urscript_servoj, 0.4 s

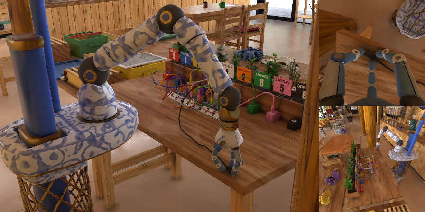R joints 41 51 -22 95 27 37 -158, 330 -424 839, -1 -3 -100, 15 99 -3, 30, tips 0 -30 147, 17 10 147, -17 9 147. Torso joints 579. Base. Camera -443 -1166 1505, 52 77 -38, 82 -57 -4
servoj([0.7092, 0.8982, -0.3921, 1.6666, 0.4752, 0.6451, -2.7650])
rq_move(201)
set_thumb([0.000, -0.030, 0.147])
set_index([0.017, 0.010, 0.147])
set_middle([-0.017, 0.009, 0.147])
set_torso([0.579])
set_base([0.000, 0.000, 0.0000])

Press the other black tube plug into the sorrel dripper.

servoj([0.7360, 0.9050, -0.3555, 1.6619, 0.4407, 0.6284, -2.7402])
rq_move(202)
set_thumb([0.000, -0.030, 0.146])
set_index([0.016, 0.009, 0.147])
set_base([0.000, 0.000, -0.0001])
